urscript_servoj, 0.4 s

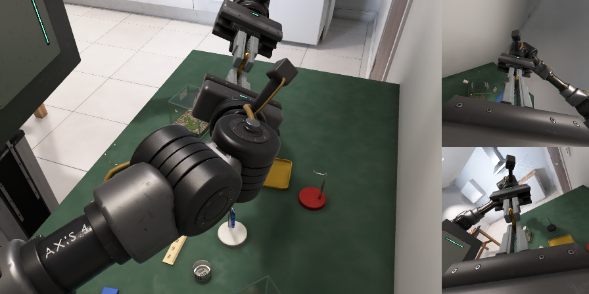R joints 81 40 -72 94 -32 44 -83, 546 -57 380, -17 97 -16, 91 9 -40, 7. L joints 78 33 -69 103 -23 15 -74, 554 -35 402, 7 -99 -7, -91 -10 40, 7. Torso joints 788. Camera 621 -541 694, -15 72 -68, 98 19 -2
servoj([1.4223, 0.6980, -1.2495, 1.6429, -0.5543, 0.7644, -1.4486]) # right
rq_move(240) # right
servoj([1.3563, 0.5687, -1.1971, 1.8029, -0.3994, 0.2669, -1.2972]) # left
rq_move(240) # left
set_torso([0.788])

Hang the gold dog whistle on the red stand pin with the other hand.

servoj([1.4223, 0.6976, -1.2499, 1.6420, -0.5544, 0.7648, -1.4490]) # right
rq_move(205) # right
servoj([1.3561, 0.5685, -1.1972, 1.8017, -0.3991, 0.2692, -1.2984]) # left
rq_move(255) # left
